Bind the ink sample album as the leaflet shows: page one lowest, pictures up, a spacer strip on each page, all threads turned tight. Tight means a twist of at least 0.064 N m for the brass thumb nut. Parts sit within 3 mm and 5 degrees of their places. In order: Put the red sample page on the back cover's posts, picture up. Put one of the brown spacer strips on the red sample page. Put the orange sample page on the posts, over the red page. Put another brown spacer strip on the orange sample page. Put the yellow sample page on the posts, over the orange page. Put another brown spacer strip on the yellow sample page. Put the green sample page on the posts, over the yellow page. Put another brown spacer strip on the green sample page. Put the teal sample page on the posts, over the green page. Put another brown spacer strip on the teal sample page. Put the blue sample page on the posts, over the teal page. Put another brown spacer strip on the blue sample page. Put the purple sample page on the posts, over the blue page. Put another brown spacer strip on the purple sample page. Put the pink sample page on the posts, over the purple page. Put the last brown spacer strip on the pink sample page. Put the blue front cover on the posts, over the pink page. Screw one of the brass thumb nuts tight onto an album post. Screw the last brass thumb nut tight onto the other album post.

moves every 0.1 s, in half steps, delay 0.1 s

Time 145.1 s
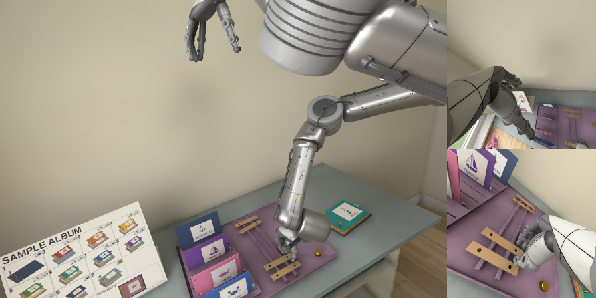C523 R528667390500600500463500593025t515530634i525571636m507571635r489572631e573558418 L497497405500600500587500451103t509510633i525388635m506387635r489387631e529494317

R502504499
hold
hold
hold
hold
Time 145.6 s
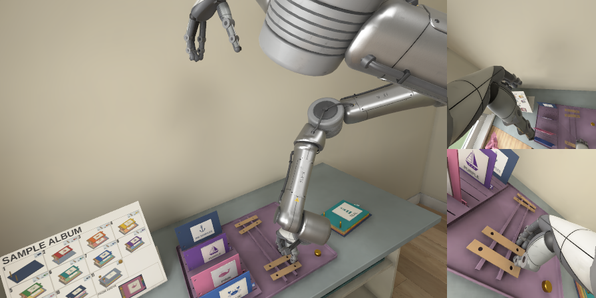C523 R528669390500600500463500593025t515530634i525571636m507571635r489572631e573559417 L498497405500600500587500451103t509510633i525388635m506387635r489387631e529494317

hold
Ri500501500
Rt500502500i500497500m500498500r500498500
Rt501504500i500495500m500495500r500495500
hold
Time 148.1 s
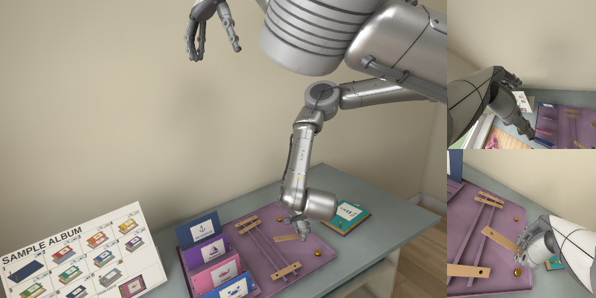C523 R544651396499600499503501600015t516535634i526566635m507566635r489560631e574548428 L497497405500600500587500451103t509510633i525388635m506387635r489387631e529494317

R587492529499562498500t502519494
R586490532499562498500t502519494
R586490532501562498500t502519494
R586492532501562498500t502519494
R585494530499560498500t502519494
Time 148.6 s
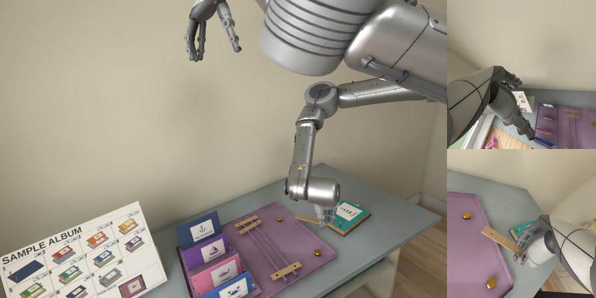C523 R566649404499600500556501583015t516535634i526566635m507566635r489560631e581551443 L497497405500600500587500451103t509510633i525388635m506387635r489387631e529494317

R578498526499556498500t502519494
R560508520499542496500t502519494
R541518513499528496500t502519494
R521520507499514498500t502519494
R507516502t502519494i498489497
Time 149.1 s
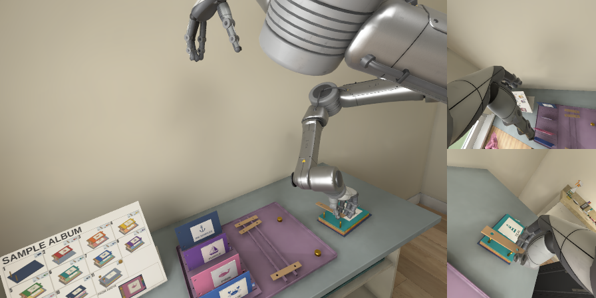C523 R583650410500600500585500552015t516535634i526566635m507566635r489560631e590556458 L498497405500600500587500451103t509510633i525388635m506387635r489387631e529494317

Rt502519493
Rt502519493m499492497
Rt502519493
Rt502518494
R504500499500502500500
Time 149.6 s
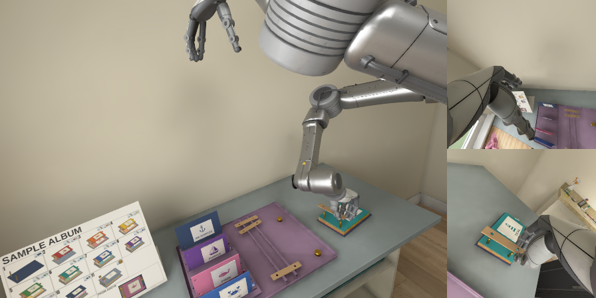C523 R583652411500600500586500551015t516535634i526566636m507567635r489560631e591557458 L498497405500600500587500451103t509510633i525388635m506387635r489387631e529494317

R504508499501502498500
R502514499503504495500
R501522498503504495500
R503524497503502495500
R501522498501502498500
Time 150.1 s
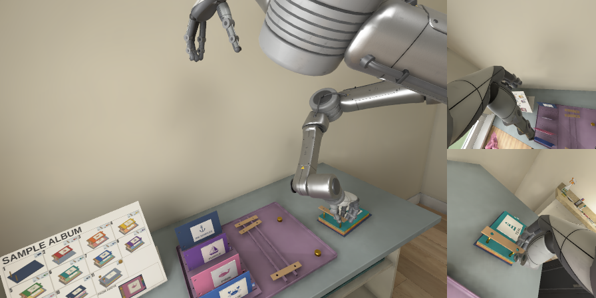C523 R584656411504600501587496548015t516535634i526566636m507567635r489560631e591560457 L498497405500600500587500451103t509510633i525388635m506387635r489387631e529494317

R502516499
R502514499
R502512499
R502508499
R502506499
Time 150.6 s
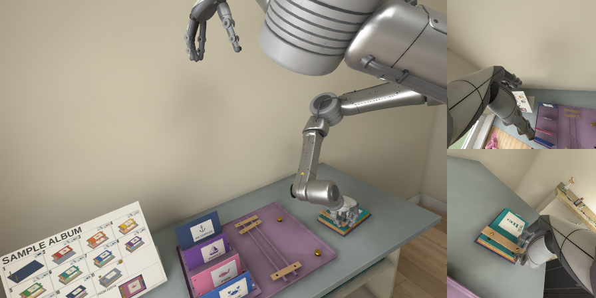C523 R584661411505600502588495548015t516535634i526566636m507567635r489560631e590564455 L498497405500600500587500451103t509510633i525388635m506387635r489387631e529494317

hold
hold
hold
R502502499
R502506499
R502508499
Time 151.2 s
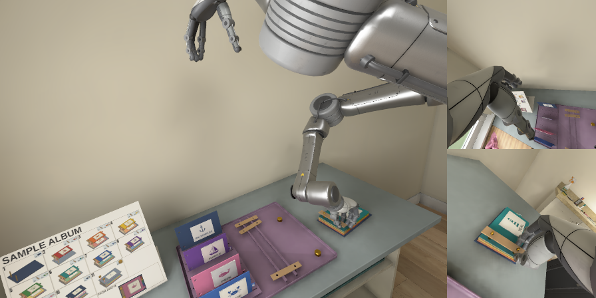C523 R584662411504600502588495548015t516535634i526566636m507567635r489560631e590565455 L498497405500600500587500451103t509510633i525388635m506387635r489387631e529494317

R502506499
R502504499
hold
hold
hold
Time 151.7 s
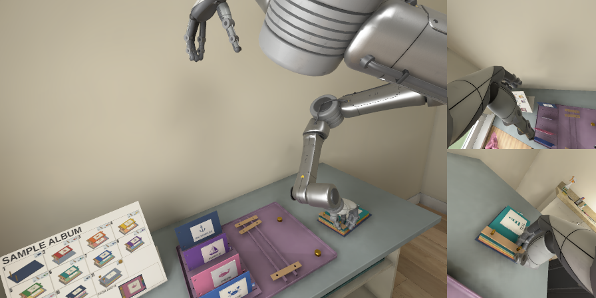C523 R584663411504600502588495548015t516535634i526566636m507567635r489560631e590566455 L498497405500600500587500451103t509510633i525388635m506387635r489387631e529494317

hold
Rt502514496i498491497m500494498
Rt501505499i499497499m500498499
Rt500499500i500501500m500501500
Rr500501500
Ri500501500m500501500r500502500
Rt500500499i500501500m500501500r500502500
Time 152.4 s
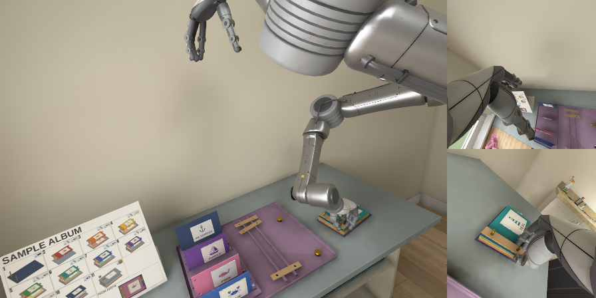C523 R584663411504600502588495548018t516533634i525568636m507568636r489561631e590566455 L498497405500600500587500451103t509510633i525388635m506387635r489387631e529494317

Rt500498500i500503500m500503500r500504500
Rt499495500i500505500m500504500r500507500
Rr500509500
Rt500498500i500502499r500507500
Rr500504500
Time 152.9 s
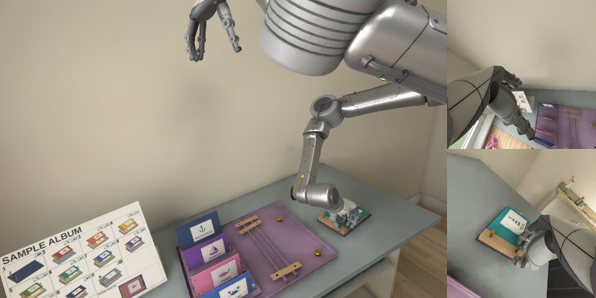C523 R584663411504600502588495548027t515529634i525573636m507572636r489570631e590566455 L498497405500600500587500451103t509510633i525388635m506387635r489387631e529494317

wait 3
Ri500499500
R502496499
R502490499
R502478499
R501464498500498500500
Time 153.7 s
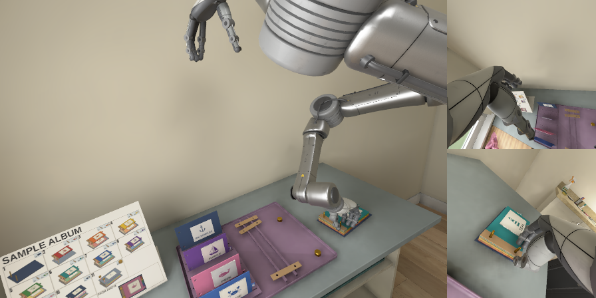C523 R584662411504600502588495548027t515529634i525572635m507573636r489572631e590565455 L498497405500600500587500451103t509510633i525388635m506387635r489387631e529494317

R490448493501494502500
R472438483502486506500
R443442466504474513500
R418452453506462521500e446446428
R401462443509454524500e444448414
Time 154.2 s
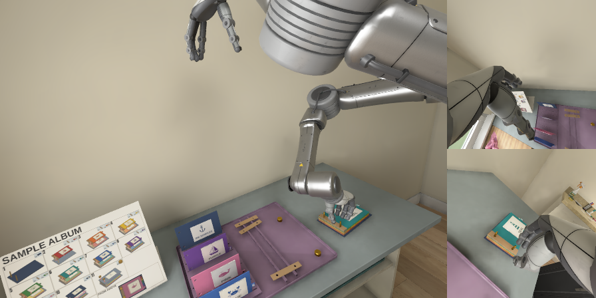C523 R574649406497600503580501560027t515529634i525572635m507573636r489572631e586556452 L498497405500600500587500451103t509510633i525388635m506387635r489387631e529494317

R396468440509452524500
R394470441508450527500
R394472443506450529500
R394470443506450529500
R392470443508450527500
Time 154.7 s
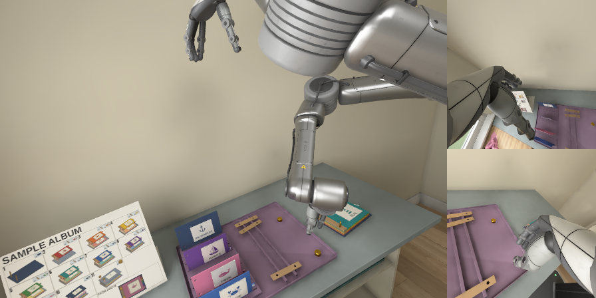C523 R545640390472596503545510589027t515529634i525572635m507573636r489572631e575544429 L497497405500600500587500451103t509510633i525388635m506387635r489387631e529494317

R392470443508450529500
R393472445506450529500
R391472446506448529500
R392472448506448529500
R393472447506450529500
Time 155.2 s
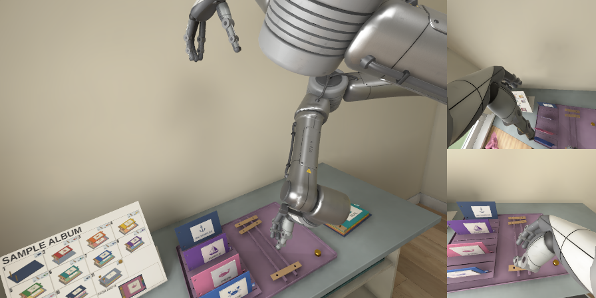C523 R515633374451587491497509600027t515529634i525572635m507573636r489572631e571536412 L497497404500600500587500451103t509510633i525388635m506387635r489387631e529494317

R398476450506452527500
R416494460505460524500
R437512470503470518500e498550499
R466522485501482510500e501562516 Le500504506
R491526498500494506500e502558522
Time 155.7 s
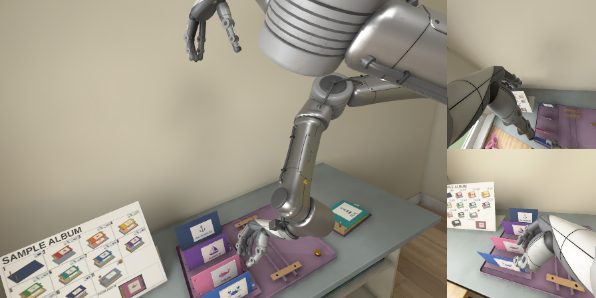C523 R492631361442578475462501592027t515529634i525572635m507573636r489572631e570539405 L497497404500600500587500451103t509510633i525388635m506387635r489387631e529494317

R501516504
hold
hold
hold
Rm500497499r500498500
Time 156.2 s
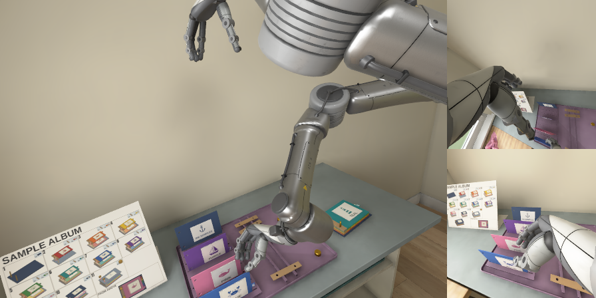C523 R491634361441577475461500592027t515529634i525572635m507573636r489572631e570546407 L497497404500600500587500451103t509510633i525388635m506387635r489387631e529494317

Rt501504500i500496500m500494499r500495500e501510504
Rm500495500e501516510
Ri500496500m500496500r500496500
Rt500503500i500497500
Rt500500501i499500500m499500500
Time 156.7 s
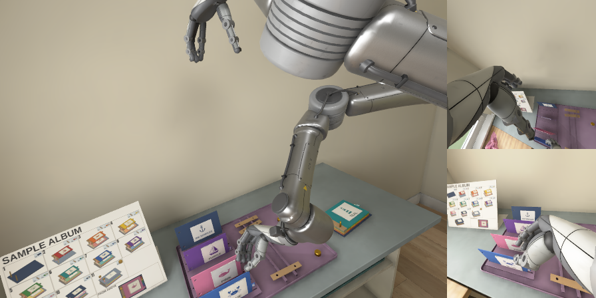C523 R491634361441577474461500592018t516533634i525567635m507566635r489567631e570548408 L497497405500600500587500451103t509510633i525388635m506387635r489387631e529495318

Rt500504499i499498499m500499499
Rt500500501i500499500m500500501
R502500501t500502499i500501500m501500500
R504510501504500501500t501509497i500497499m500498499e501520498
R506520498507500502500t500501500i500501501m500499500e502534493
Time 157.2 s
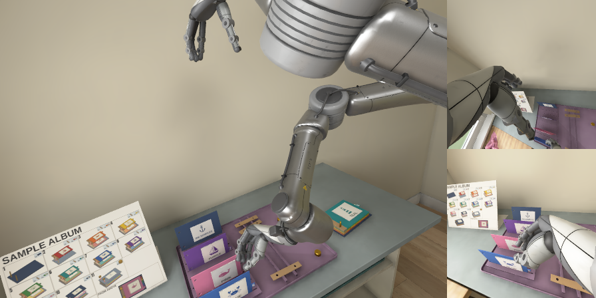C523 R491635361441577475461500592014t516536634i525566635m507566635r489566631e570548408 L497497405500600500587500451103t509510633i525388635m506387635r489387631e529495318

R507532496510498505500t500504499i500498500m500498500e504548491
R507538496510500505500t500509497i499495498m500497499e506560492
R504536499t499497501i500500501m500501500e508560498
R504532499502500501500i500503501e509556502
R504524501e510544507
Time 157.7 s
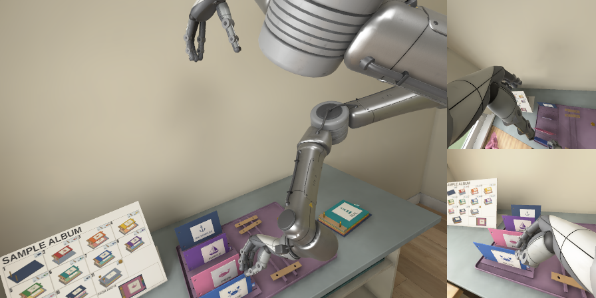C523 R492644361439577480461493592007t517541633i524564635m507564635r489566631e571560407 L497497404500600500587500451103t509510633i525388635m506387635r489387631e529494317

R504514501e508532506
R503506503
hold
R502498501
hold
Rt500502500i500499500m500499500r500498500
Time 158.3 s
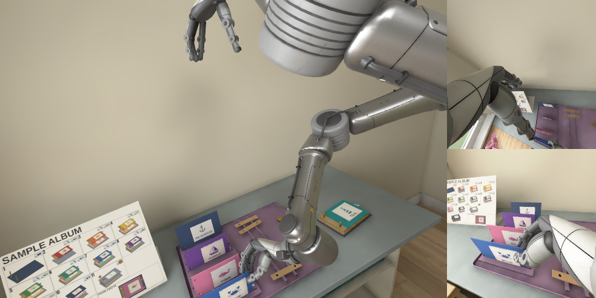C523 R492647361439577480460492591013t516536634i524566635m507565635r489566631e573566408 L497497404500600500587500451103t509510633i525388635m506387635r489387631e529494317

Rt501505500i500496500m500496500r500495500
Rr500495500
Rt501504500i500496500m500496500r500495500
Rt501504500i500496500m500496500r500495500
Ri500496500m500496500r500495500
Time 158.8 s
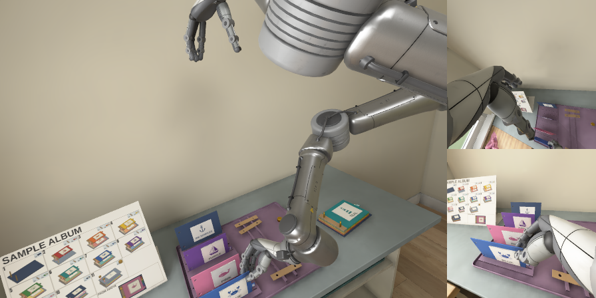C523 R492647361439577480460492591003t517541634i524561635m507560635r489560631e573566408 L497497405500600500587500451103t509510633i525388635m506387635r489387631e529494317

Rt501504500i500495500m500495500
Rt500499500i500495500m500501500
Rt501507498i500497499m499498499r500498500
Rt502515494i499494497m499496498r500498500
Rt502521491i498492495m500494497
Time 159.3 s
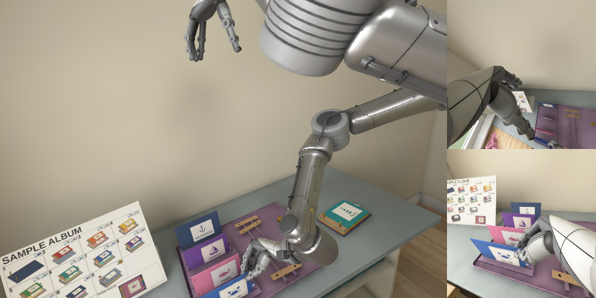C523 R492647361439577480460492592000t517543634i525558636m506558635r489555631e573566408 L497497405500600500587500451103t509510633i525388635m506387635r489387631e529494317

Rt502519492i498491495
Rt502518493i498489495m500493497r500499500
Rt501517493
Rt501517493
Rt501517493
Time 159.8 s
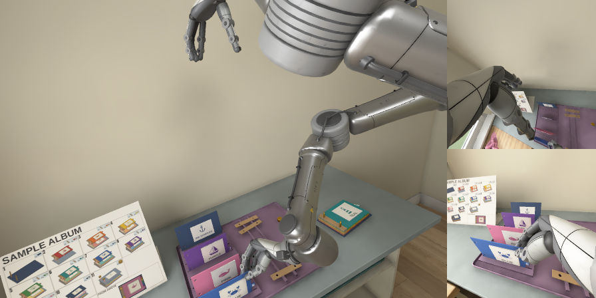C523 R492647361439577480460492591000t518545634i525558635m507558635r489553631e573566408 L497497405500600500587500451103t509510633i525388635m506387635r489387631e529494317

R502496499t501517493
R502490499t501517493
R504480501t502517493e501506512
R504458501t502517493e503504526
R502434501t502517493e499476527
R502406501t502517493e490432517
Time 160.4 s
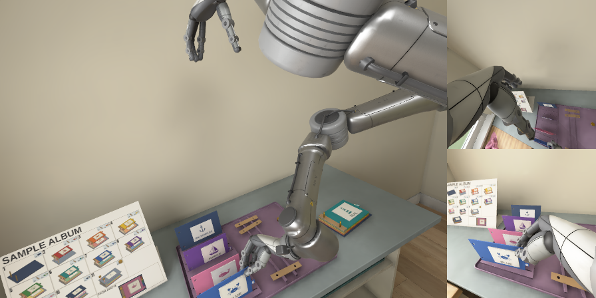C523 R492641361439577480460492592000t518545634i525558635m507558635r489553631e573566411 L497497405500600500587500451103t509510633i525388635m506387635r489387631e529495317

R504392501t502517493
R512392507496500499500t502517493
R524406518491502496500t502517493
R546442539483502490500t502517493
R571480559474502482500t502517493
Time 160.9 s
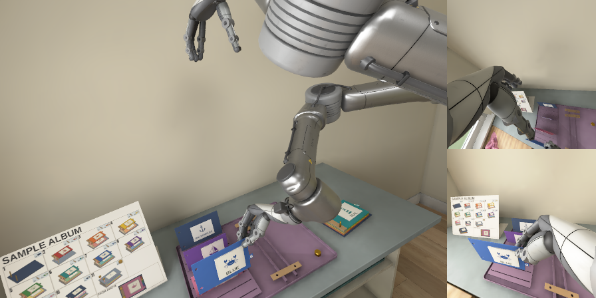C523 R495616363440577477461497592000t518545634i525558635m507558635r489553631e572547419 L497497404500600500587500451103t509510633i525388635m506387635r489387631e529494317

R590508574467502478500t502517493
R598522580464504477500t502517493
R602528581464504477500t502517493m499493496
R604528579464502475500t502517493
R604528579462502476500t502517493e610548629
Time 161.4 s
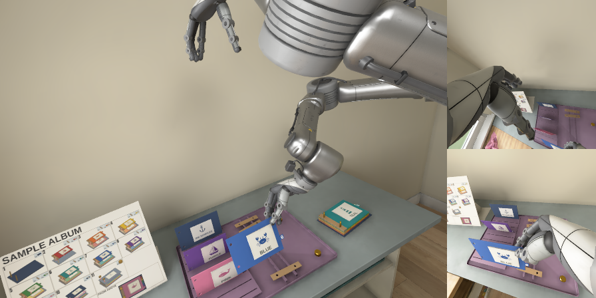C523 R519619382454577456467531589000t518545634i525558635m507558635r489553631e585547451 L497497405500600500587500451103t509510633i525388635m506387635r489387631e529494317

R602530581462502476500t502517494e621548619
R603532583462502476500t502517494e631534608
R605530582462502476500t502517493e637528592
R604530581461504474500t502517493e638522577
R604530579461504474500t502517493
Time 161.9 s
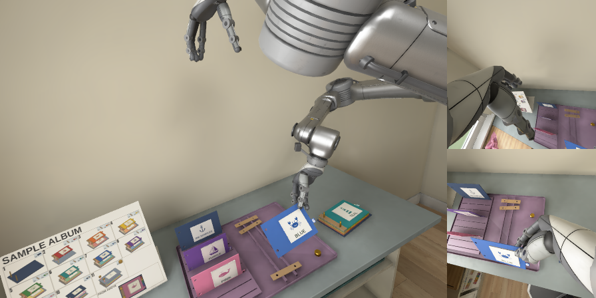C523 R546627403469567433480564574000t518545634i525558635m507558635r489553631e616556480 L498497405500600500587500451103t509510633i525388635m506387635r489387631e529494317

R602530579462502476500t502517493
R602532579462502477500t502517493
R602532579462504477500t502517493
R602532579462504477500t502517493
R599532576462502477500t502517493
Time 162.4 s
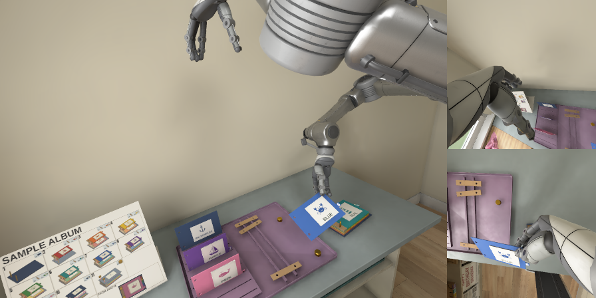C523 R573634424479547415499587549000t518545634i525558635m507558635r489553631e652559494 L498497405500600500587500451103t509510633i525388635m506387635r489387631e529494317

R593530569465502479500t502517493
R584528561468504482500t502517493
R574526554472504483500t502517493
R563524545477502486500t502517493
R552522535482500488500t502517493
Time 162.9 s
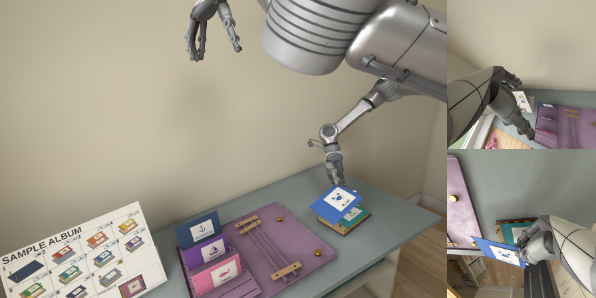C523 R594640441483525405517596522000t518545634i525558635m507558635r489553631e676563494 L498497405500600500587500451103t509510633i525388635m506387635r489387631e529494317

R539522526485502492500t502517493
R528524519490502493500t502517493
R520522511495500495500t502517493
R512516505t502517493
R504510499t502517493
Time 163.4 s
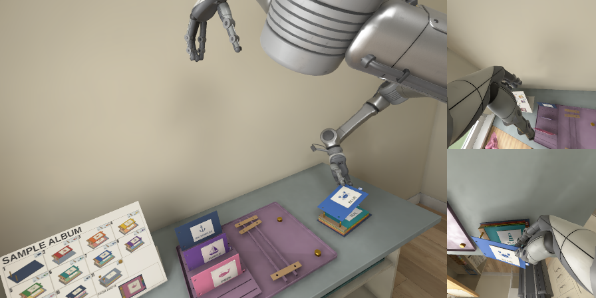C523 R603646447483516403523596512000t518545634i525558635m507558635r489553631e681567493 L498497405500600500587500451103t509510633i525388635m506387635r489387631e529495317

R501506498500500500500t502517493e490504501
Rt502517493
Rt502517493
Rt502517493
R501498498500500500500t502517494
Rt502517494
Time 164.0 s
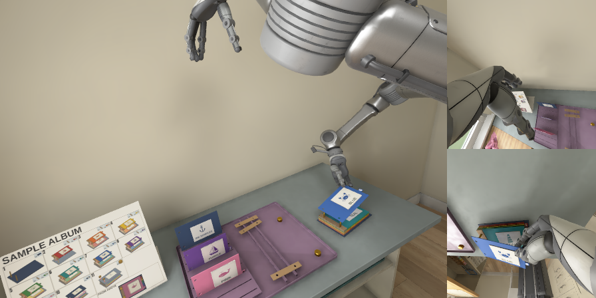C523 R603647448484516403523596512000t518545634i525558635m507558635r489553631e680567493 L498497405500600500587500451103t509510633i525388635m506387635r489387631e529495317

Rt502517493
R498498494t502517493
Rt502517493
R500496494t502517493
Rt502517493
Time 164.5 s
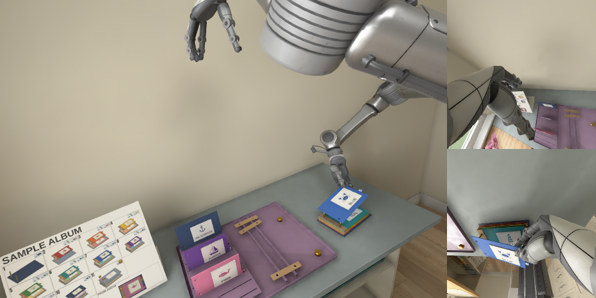C523 R603647447484516403523596512000t518545634i525558635m507558635r489553631e680568493 L498497405500600500587500451103t509510633i525388635m506387635r489387631e529495317

R501498498t502517493
Rt502517493
R501500498499500502500t502517493
R501502498497498505500t502517493
R499506498495496505500t502517493i497488495
R499512498494496508500t502517493
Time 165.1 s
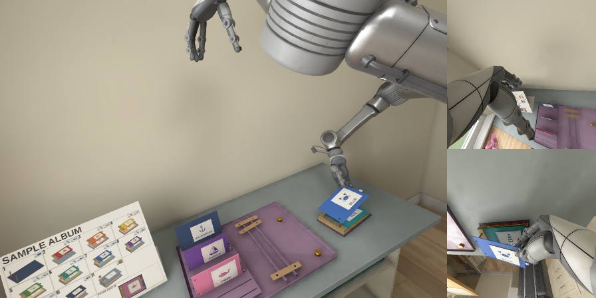C523 R603648447484515402522597511000t518545634i525558635m507558635r489553631e680568492 L498497405500600500587500451103t509510633i525388635m506387635r489387631e529495317

R501514498496498507500t502517493
R502516499t502517493
R501514498t502517493
R501514496t501517493
R501514498500500500500t501517493
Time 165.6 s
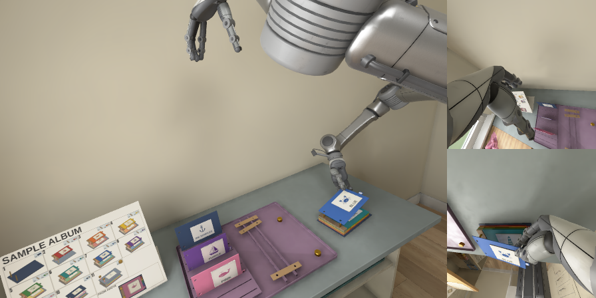C523 R603652447485511402518598508000t518545634i525558635m507558635r489553631e680572491 L498497405500600500587500451103t509510633i525388635m506387635r489387631e529495317

R501516498t501517493
R501516498t501517493
R501512498t501517493
R499506498t501517493
Rt501517493
